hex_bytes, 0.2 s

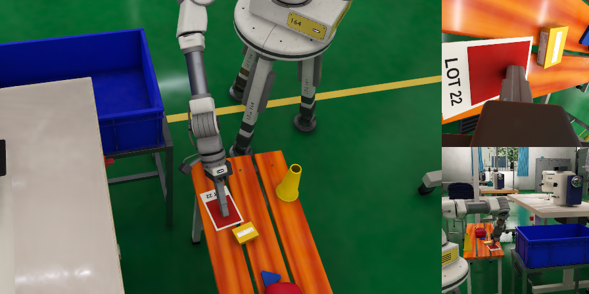R 107 1199 653, 26 76 -59, 31 -65 -70, 0. Camera 1667, 7 81 58, 100 -8 0

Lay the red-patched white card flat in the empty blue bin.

8247CF7DA7F87F580BFFF
